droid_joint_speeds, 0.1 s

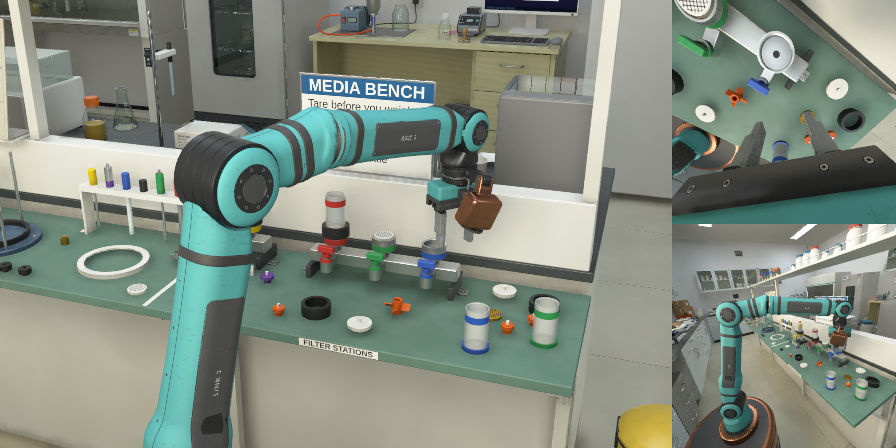R joints 25 8 91 1 81 110, 679 -291 154, 0 1 -100, 70 -71 -1, 54. Camera -781 -561 796, 87 31 -38, 33 -94 -1

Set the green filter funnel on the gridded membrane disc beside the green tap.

[0.41, 0.07, -0.06, 0.01, -0.02, -0.03, 0.51]
